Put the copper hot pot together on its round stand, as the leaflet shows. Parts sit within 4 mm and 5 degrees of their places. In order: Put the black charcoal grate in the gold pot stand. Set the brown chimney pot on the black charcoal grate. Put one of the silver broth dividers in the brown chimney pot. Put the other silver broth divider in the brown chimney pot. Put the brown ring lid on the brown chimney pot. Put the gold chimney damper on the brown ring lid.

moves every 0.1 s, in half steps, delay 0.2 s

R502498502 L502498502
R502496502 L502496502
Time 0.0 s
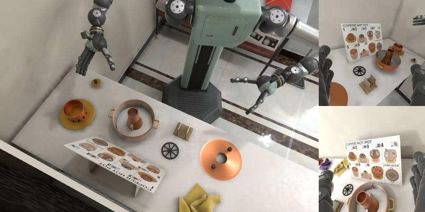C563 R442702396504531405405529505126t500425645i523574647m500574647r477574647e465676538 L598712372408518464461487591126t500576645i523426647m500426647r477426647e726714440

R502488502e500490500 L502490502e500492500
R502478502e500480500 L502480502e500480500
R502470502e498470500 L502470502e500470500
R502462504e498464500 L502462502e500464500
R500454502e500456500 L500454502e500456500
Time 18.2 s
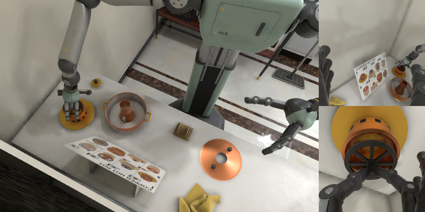C563 R396770387471595490526498404009t500486644i523579645m500512646r477579645e440649444 L578648312404518476474487596126t500576645i523426647m500426647r477426647e714650363

R502498502
R504506500
R506516501498500498500
R506524503
R504528502500500500500
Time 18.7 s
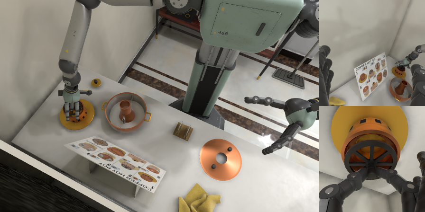C563 R396773387472595489527497404009t500486644i523579645m500512646r477579645e440651444 L578648312404518476474487596126t500576645i523426647m500426647r477426647e714650363

R504528500
R502524502
R502516502
R502506502
R502500502
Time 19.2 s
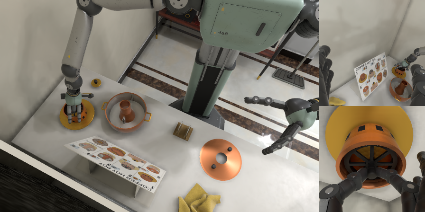C563 R396780387472595489526497404009t500486644i523579645m500512646r477579645e441656442 L578648312404518476474487596126t500576645i523426647m500426647r477426647e714650363

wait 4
Rt500515494m500476488
R502496500t500505498m500491497
Rt500499500m500500501
R504494502m500501500
R508482505
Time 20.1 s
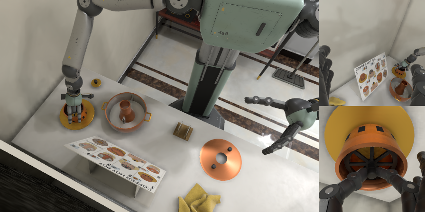C563 R396780387472595489526497404012t500484644i523579645m500513646r477579645e441657442 L578648312404518476474487596126t500576645i523426647m500426647r477426647e714650363

R512468505t500500499m500500499
R513452507t500497500m500502499
R517446508t500493500i500508496m500507499r500508496
R515452507t500491501i500514492m500510501r500514492
R512466505t500492501i500517489m500508501r500517489
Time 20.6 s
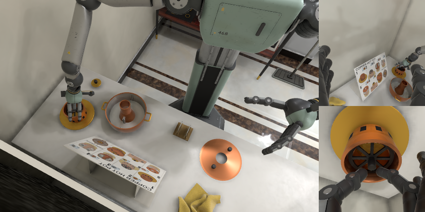C563 R398771388471595489527497404018t500481644i523580644m500517646r477580644e440649445 L578648312404518476474487596126t500576645i523426647m500426647r477426647e714650363

R508482503i500515489r500515489
Ri500510492r500510492
R502498500i500506495r500506495
Ri500504497r500504497
hold
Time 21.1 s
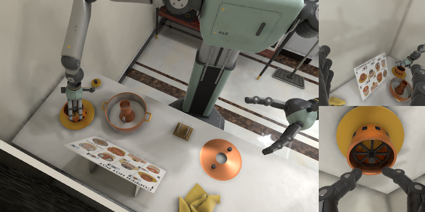C563 R400767389472595489527497404033t500474645i523600631m500524647r477600631e440645447 L578648312404518476474487596126t500576645i523426647m500426647r477426647e714650363

hold
R504496502
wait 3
Rt500497501i500499501m500503501r500499501
Rt500485504i500492506m500515503r500492506
Rt500472504i500483512m500527503r500483512
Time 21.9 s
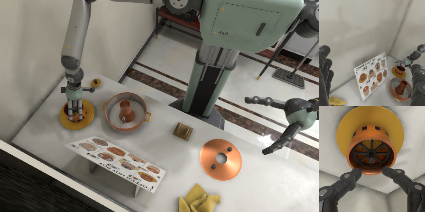C563 R400767389472595489527497404034t500473645i523602629m500525647r477602629e440645447 L578648312404518476474487596126t500576645i523426647m500426647r477426647e714650363

Rt500461501i500477514m500540500r500477514
Rt500465497i500479511m500536497r500479511
Rt500476496
Rt500486497i500494503r500494503
Rt500491497
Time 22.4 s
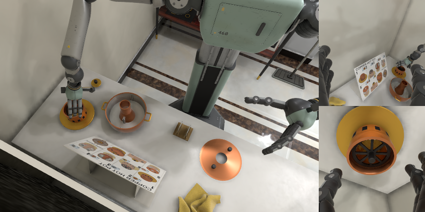C563 R400767389472595489527497404122t500432647i523576646m500571648r477576646e440645447 L578648312404518476474487596126t500576645i523426647m500426647r477426647e714650363

Rt500495498
R508490503500494500500t500502499i500496500m500497500r500496500
R516478503500486500500t500506500i500492500m500493500r500492500
R530468505500474500500t500509500i500490500m500491500r500490500
R550464504500464500500t500510500i500490500m500490500r500490500
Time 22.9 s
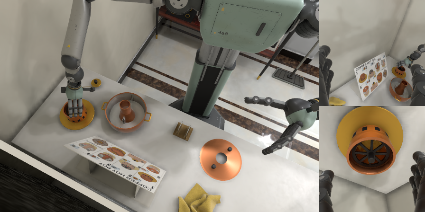C563 R401765389472595488531497405124t500428645i523570647m500570647r477570647e440643448 L578648312404518476474487596126t500576645i523426647m500426647r477426647e714650363

R568464504500456500500t500509499i500490499m500490499r500490499e506456529
R578466505500450500500t500508499i500490499m500490499r500490499
R584468503500448500500t500506500i500497500m500497500r500497500
R586474505500448500500t500506500i500497500m500497500r500497500
R586478505500446500500t500502501i500495500m500496500r500495500
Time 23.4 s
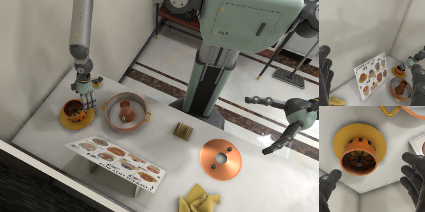C563 R419756389479595478567498426097t500441645i523555646m500555647r477555646e442630455 L578648313404518476474487596126t500576645i523426647m500426647r477426647e714650363

R586480505500446500500t500497500i500499500m500499500r500499500
R586482503500448500500t500500499i500499500m500499500r500499500
R588484503500448500500t500503499m500499500
R586488503498446500500t500511500i500494500m500494500r500494500
R586492503498446500500t500502500i500501500m500499500r500501500
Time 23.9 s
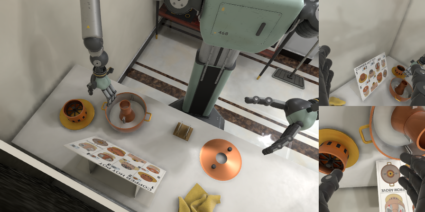C563 R443751389491595471594499467094t500442645i523553647m500553647r477553647e444623458 L578648312404518476474487596126t500576645i523426647m500426647r477426647e714650363

R582496503500450500500t500501500i500501500m500501500r500501500
R576502502500456500500t500498500
R558512503500464500500i500501500r500501500
R538518503500472500500
R518516502498484500500
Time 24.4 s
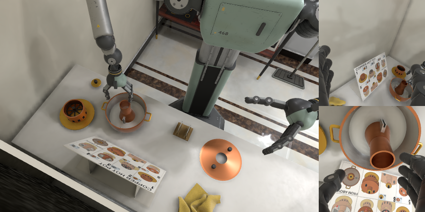C563 R463752390503595469599500510090t500445645i523552647m500552647r477552647e443624456 L578648312404518476474487596126t500576645i523426647m500426647r477426647e714650363

hold
R502500502500498500500
hold
hold
R502518496t500504500i500497500m500496500r500497500
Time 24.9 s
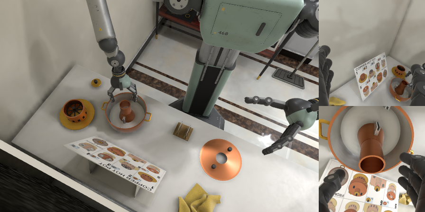C563 R465754390506595469598500518090t500445645i523553647m500552647r477553647e442626456 L578648312404518476474487596126t500576645i523426647m500426647r477426647e714650363

R503540492t500508500i500493500m500493500r500493500
R503550490t500511500i500490500m500490500r500490500
R503548490t500510500i500489500m500489500r500489500
R503540490i500489500m500489500r500489500
R503530492t500505500i500488500m500488500r500488500
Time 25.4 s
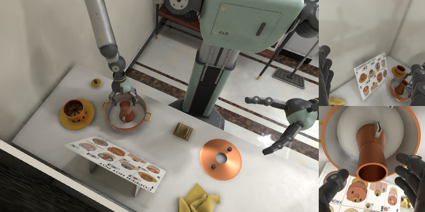C563 R466764387506595469598500518071t500455645i523543647m500543647r477543647e441635452 L578648312404518476474487596126t500576645i523426647m500426647r477426647e714650363

R502518496t500505500i500488500m500488500r500488500
R504510498t500507500i500489500m500493500r500489500
Rt500510500i500495500m500502500r500495500
Rt500511500i500496500r500496500
Rt500504499m500496499
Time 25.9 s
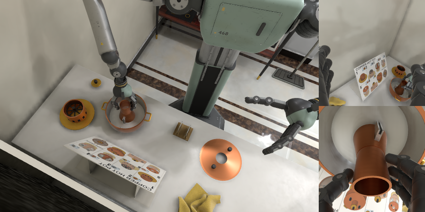C563 R466769386506595469598500518054t500463645i523528647m500534647r477528647e440641450 L578648313404518476474487596126t500576645i523426647m500426647r477426647e714650363

Rt500512497i500492498m500487498r500493498
Rt500521493i500486496m500481496r500488496
R502498502t500525492i500485496m500481496r500487496
R500490502t500526492i500484496m500480496r500486497
R500482502r500487497
R502468500
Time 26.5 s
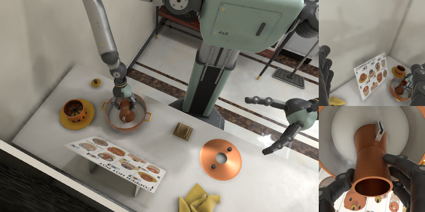C563 R466769386506595470598500518050t500466645i523526646m500533646r477524646e440640450 L578648312404518476474487596126t500576645i523426647m500426647r477426647e714650363

R504456500
R504454500
R504462502500500500500
R502466504
hold
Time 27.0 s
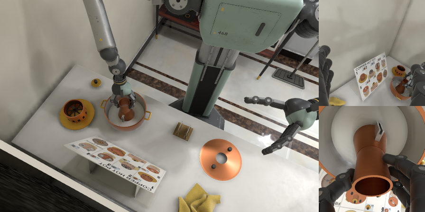C563 R466762385506595470598500518050t500466645i523526647m500533647r477524646e441634452 L578648312404518476474487596126t500576645i523426647m500426647r477426647e714650363

hold
hold
R504492502
hold
hold
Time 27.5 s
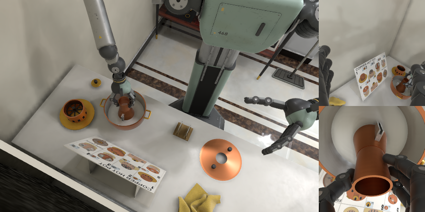C563 R466760386506595470598500518050t500466645i523526647m500533647r477524646e441633453 L578648312404518476474487596126t500576645i523426647m500426647r477426647e714650363

R504492502
hold
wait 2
R502482502500508500500
R500470502500514500500
R494460501500522502500
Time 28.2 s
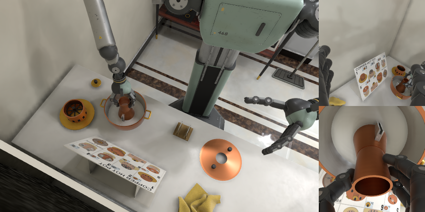C563 R466760385506595470599499517050t500466645i523526647m500533647r477524646e441633453 L578648312404518476474487596126t500576645i523426647m500426647r477426647e714650363

R486456501500526502500
R476456502500532500500e508472521
R468458503500536500500
R460460503500538500500
R455464504500538500500
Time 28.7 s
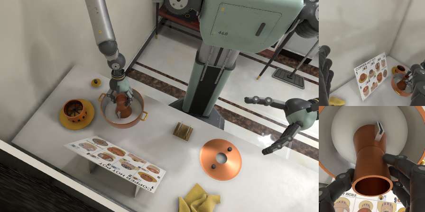C563 R461752385498595470600499493050t500466645i523526647m500533647r477524646e443627456 L578648312404518476474487596126t500576645i523426647m500426647r477426647e714650363

R454468502500538502500
R454472502500538502500
R452474502500538500500
R451476504500538500500
R450476504500538502500
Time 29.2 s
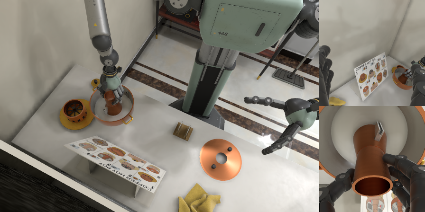C563 R448745386488595472591499459050t500466645i523526647m500533647r477524646e444622458 L578648312404518476474487596126t500576645i523426647m500426647r477426647e714650363

R450478504500538502500
R450480502500540500500
R452482502500538500500
R450484502500538502500
R450484502500538502500
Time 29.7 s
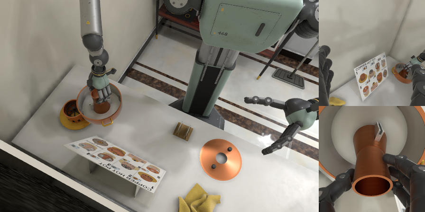C563 R433742386480595478570499429050t500466645i523526647m500533647r477524646e444623458 L578648312404518476474487596126t500576645i523426647m500426647r477426647e714650363

R450484502500538502500
R450486502500538502500
R450488504500538500500
R448488502500538500500
R448490502500538502500
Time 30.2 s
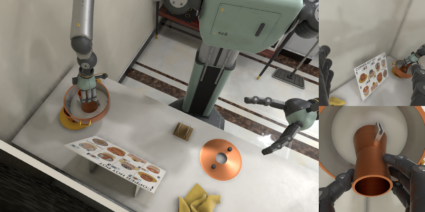C563 R418741386473595487541499409050t500466645i523526647m500533647r477524646e442627456 L578648312404518476474487596126t500576645i523426647m500426647r477426647e714650363

R450494502500538502500
R452496502500536502500
R452498502500536502500
R462502503500532500500
R470504503500526500500
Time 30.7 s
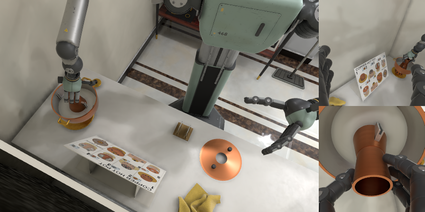C563 R403742387470595497506499400050t500466645i523526647m500533647r477524646e440635451 L577648312404518476474487596126t500576645i523426647m500426647r477426647e714650363

R484504503500520502500
R494504501500514502500
R500498502
R504492502500502502500
hold
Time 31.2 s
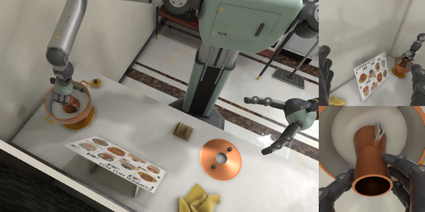C563 R396746387471596503486498401050t500466645i523525647m500533647r477524646e440641447 L577648312404518476474487596126t500576645i523426647m500426647r477426647e714650363

hold
R504488502
hold
R502486502
hold
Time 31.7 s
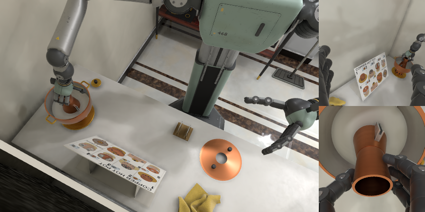C563 R396746387470595503486498401050t500466645i523525647m500533647r477524646e440641447 L578648312404518476474487596126t500576645i523426647m500426647r477426647e714650363

R504486502
hold
hold
hold
R506496503498500496500
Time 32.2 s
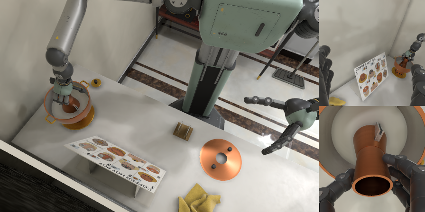C563 R396745387470595503486498401050t500466645i523525647m500533647r477524646e440641447 L578648312404518476474487596126t500576645i523426647m500426647r477426647e714650363

R506504504497498494500
R506508504
R504508504
R506508503
R506508503
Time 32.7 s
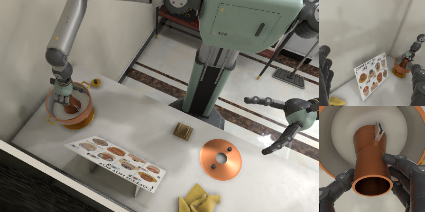C563 R396748387473596501487497401050t500466645i523525647m500533647r477524646e440642447 L577648312404518476474487596126t500576645i523426647m500426647r477426647e714650363

R506506503
R504502502
R504496502i500485495m500480495r500488497
hold
hold
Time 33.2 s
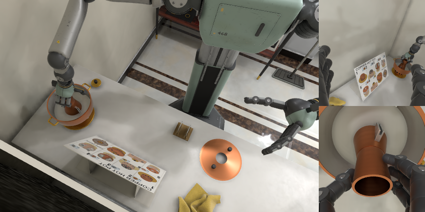C563 R396752387473596501487497401050t500466645i523525647m500533647r477524646e440644446 L578648312404518476474487596126t500576645i523426647m500426647r477426647e714650363

hold
R504500502t500513497i500492498m500490498r500494498
R504498502t500501500i500500501m500500501r500500501
R504496502t500499500i500501500m500501500r500501500
Rm500501500r500501500
Ri500501500
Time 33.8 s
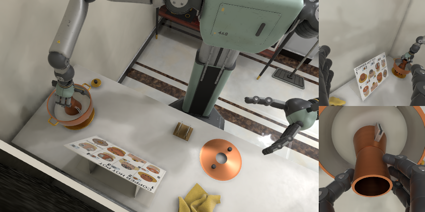C563 R396752387473596501487497401054t500463645i523527647m500535647r477526647e440644446 L578648312404518476474487596126t500576645i523426647m500426647r477426647e714650363

R504494502t500499500i500501500m500501500r500501500
R508480501t500496500i500505500m500504500r500505500
R512464501t500492499i500513499m500507499r500514499
R516450501t500488499i500515499m500510499r500519499
R518442502t500488500i500515500m500511500r500516500
R518448502t500493500m500507500
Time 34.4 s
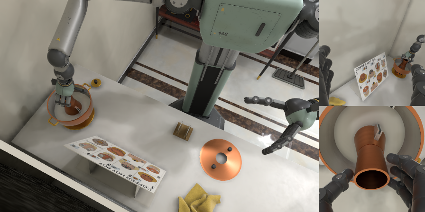C563 R398746387473596501487497401067t500457645i523538646m500541647r477538646e440640448 L578648312404518476474487596126t500576645i523426647m500426647r477426647e714650363

R512460503t500497500m500503500
R508480503t500501500
Rm500499500
R502498500
hold
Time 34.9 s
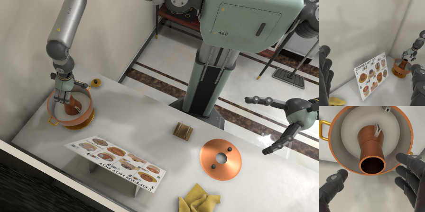C563 R401738387473596501487497401079t500451645i523547647m500548647r477547647e440636450 L578648312404518476474487596126t500576645i523426647m500426647r477426647e714650363

hold
hold
R504498502
R504500502
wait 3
R520490500500496498500t500503500i500497500m500497500r500497500
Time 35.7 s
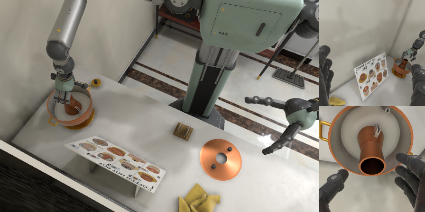C563 R401738387473596501487497401078t500451645i523547647m500547647r477547647e440636450 L578648312404518476474487596126t500576645i523426647m500426647r477426647e714650363

R542484498500490498500t500507500i500493500m500494500r500493500
R567486494498482498500t500510500i500490500m500491500r500490500
R587494491498478496500t500510500i500489500m500489500r500489500
R601500491499476494500t500511500i500489500m500488500r500489500
R607506489499474494500t500511500i500489500m500488500r500488500
R607512487499472492500t500512500i500488500m500488500r500488500
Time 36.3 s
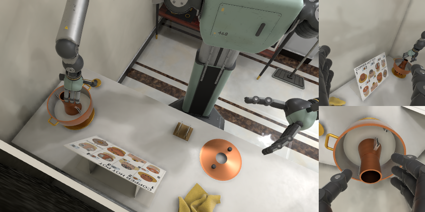C563 R416736385475597497501497400059t500461645i523536647m500537647r477536647e441632452 L578648313404518476474487596126t500576645i523426647m500426647r477426647e714650363

R609514487499472492500t500512500i500494500m500494500r500494500
R607516487499472494500t500505500i500494500m500494500r500495500
R607516487499474494500t500505500i500496500m500496500r500496500
R607518487501474492500t500503499i500497499m500497499r500497499
R605518487501472492500t500509498i500495499m500495499r500495499
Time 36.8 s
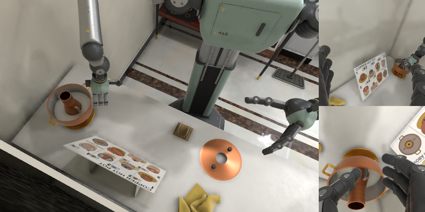C563 R445740381483598490526495404032t500474645i523524647m500524647r477524647e440636450 L578648312404518476474487596126t500576645i523426647m500426647r477426647e714650363

R605520487501472494500t500502500i500499500m500499500r500499500
R607522487501472494500t500503500i500498500m500498500r500498500
R605524487501474494500t500498501i500501500m500501500r500501500e502566448
R603524487503474494500i500501500r500501500
R603524487503472494500
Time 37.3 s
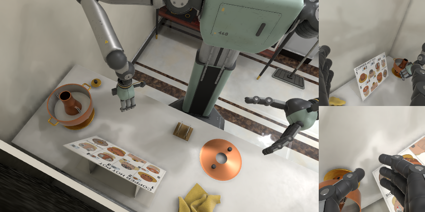C563 R474746376491599487549493413024t500479644i523520646m500520646r477520646e440652440 L578648312404518476474487596126t500576645i523426647m500426647r477426647e714650363

R603528489503472494500
R605530487503474494500e525564418
R605532487503474494500e528544406
R600532486503474494500e532532404
R601536489503472494500e539528401
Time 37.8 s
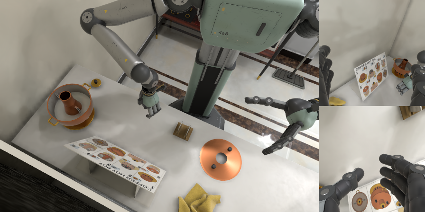C563 R502754372500599488569492428026t500478645i523521646m500521646r477521646e445669419 L578648312404518476474487596126t500576645i523426647m500426647r477426647e714650363

R599540488503472494500e545522401
R593542488504474494500e552524410
R583548489504476496500e554534428
R569550494502478496500
R544544498502482496500
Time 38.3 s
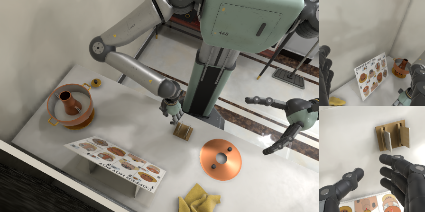C563 R529765368507599493584490447026t500478645i523521646m500521646r477521646e458677394 L578648312404518476474487596126t500576645i523426647m500426647r477426647e714650363

R522534500502488496500
R508518501
hold
R500500502
hold
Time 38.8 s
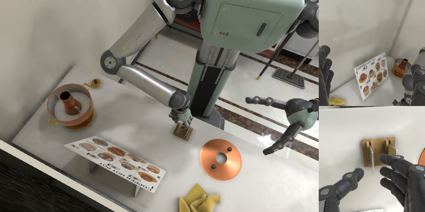C563 R538774367510599496590490457026t500478645i523521646m500521646r477521646e463682392 L578648312404518476474487596126t500576645i523426647m500426647r477426647e714650363

hold
hold
R498498502
R496500502
hold
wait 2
